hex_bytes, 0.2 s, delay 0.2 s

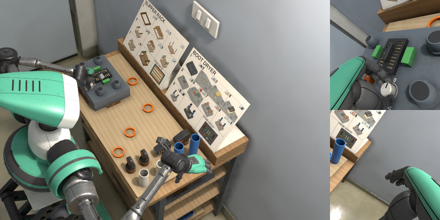R 159 1273 737, 0 100 0, 84 0 54, 96, tips 15 -12 123, 21 106 124, 4 106 125, -13 107 122, -28 104 102. L -315 1520 1394, -3 100 3, -11 2 -99, 18, tips 15 -28 124, 24 -62 125, 6 -62 125, -10 -42 56, -22 -41 51. Base. Camera 2378, 4 77 63, 100 -5 0

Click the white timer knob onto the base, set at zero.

8008008008008008000008008008008008008008008008008008008008008008008078028437F7800800F7B800800800800800800800800800800800800800800800800800800
